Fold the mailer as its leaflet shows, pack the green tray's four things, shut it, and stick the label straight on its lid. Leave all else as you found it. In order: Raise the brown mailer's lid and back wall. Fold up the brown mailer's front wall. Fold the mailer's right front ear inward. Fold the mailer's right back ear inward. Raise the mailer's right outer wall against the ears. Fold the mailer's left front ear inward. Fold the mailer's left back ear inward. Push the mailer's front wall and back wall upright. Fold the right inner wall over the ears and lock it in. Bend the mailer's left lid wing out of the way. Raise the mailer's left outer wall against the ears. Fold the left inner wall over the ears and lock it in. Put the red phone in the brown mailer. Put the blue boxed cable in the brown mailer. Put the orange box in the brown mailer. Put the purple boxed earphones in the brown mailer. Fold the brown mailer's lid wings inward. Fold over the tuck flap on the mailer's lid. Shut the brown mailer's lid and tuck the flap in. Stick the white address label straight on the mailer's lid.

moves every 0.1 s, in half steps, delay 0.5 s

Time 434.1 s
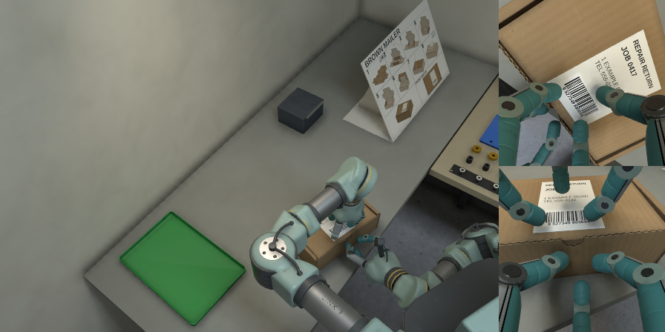C551 R553785406456541580586546524030t500474648i518511647m481511646e633778400 L540772418492599511440486579045t500526647i527483649m472483649e498712358

R597466585500492500500 L363438449501486478500
R597464585500492500500 L386448457503488481500
R596466583500492500500 L427464470
R580470570
R552480545 L491494495
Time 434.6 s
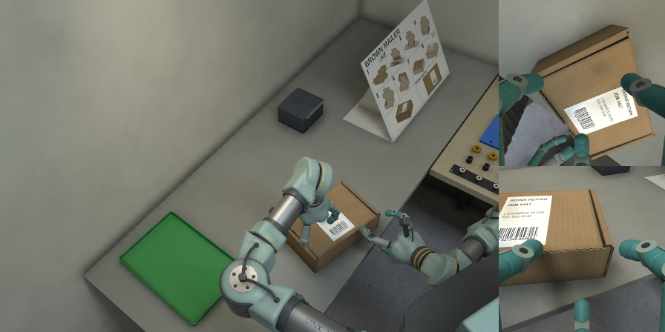C551 R567779416453541578585546527084t500449647i543525647m457525647e651770413 L521762411502599512434492575086t500552647i544475647m456474647e484708341

hold
R509494505
R502496499
hold
hold
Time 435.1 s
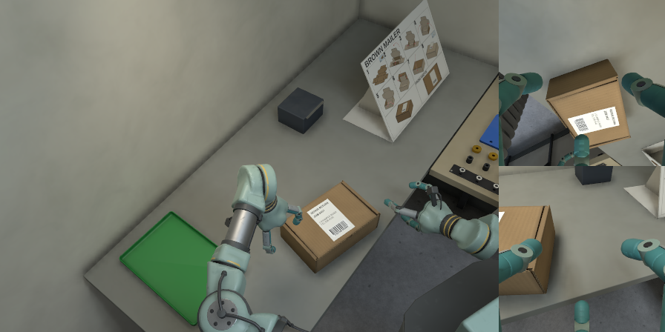C551 R587772434448541575583546532088t500448647i545526647m455526646e678747426 L499752403514598514428500569088t500553647i545474647m455474647e477705326

hold
hold
hold
hold
hold
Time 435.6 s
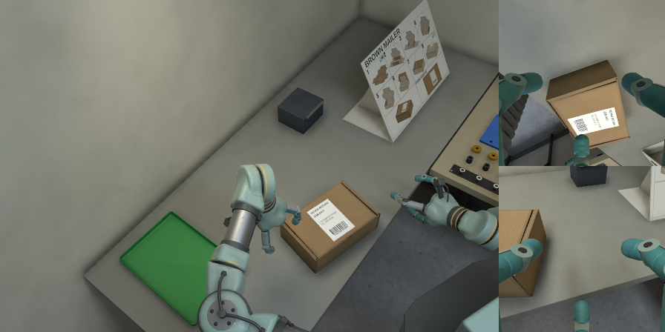C551 R590771437448541575583546533088t500448647i545526647m455526646e683743426 L498752403514598514428500569089t500553647i545474647m455474647e477705326

hold
hold
hold
hold
hold
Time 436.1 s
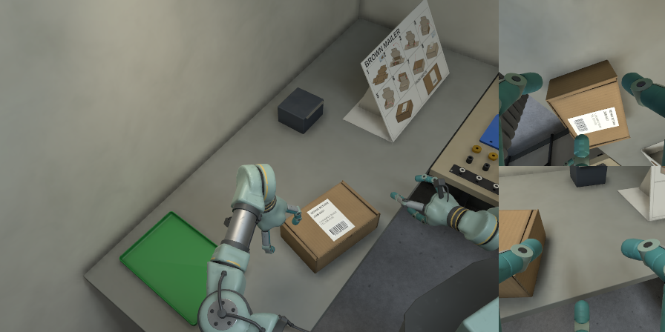C551 R591771437448541575583546532088t500448647i545526647m455526646e683743426 L498752403514598514428500569089t500553647i545474647m455474647e477705326

hold
hold
hold
hold
hold
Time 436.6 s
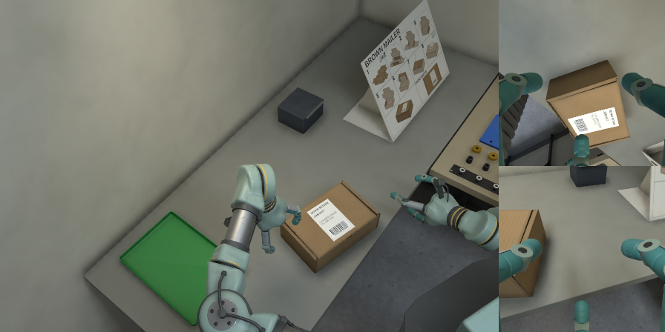C551 R591771437448541575583546532088t500448647i545526647m455526646e683743426 L498752403514598514428500569089t500553647i545474647m455474647e477705326

done
